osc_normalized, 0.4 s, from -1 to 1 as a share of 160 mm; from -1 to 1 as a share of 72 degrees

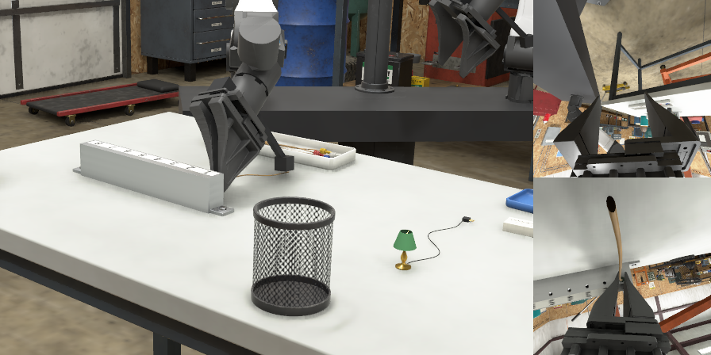R 719 -400 26, 70 -48 -53, 67 68 28, 8. L 270 68 109, 4 -62 -78, 97 21 -13, 75. Camera 1857 -494 389, -95 13 -30, 13 99 3

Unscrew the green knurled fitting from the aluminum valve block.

[0.001, 0.012, 0.001, 0.014, -0.007, 0.002, 0.39, 0.000, 0.000, 0.000, 0.000, 0.000, 0.000, -1.00]
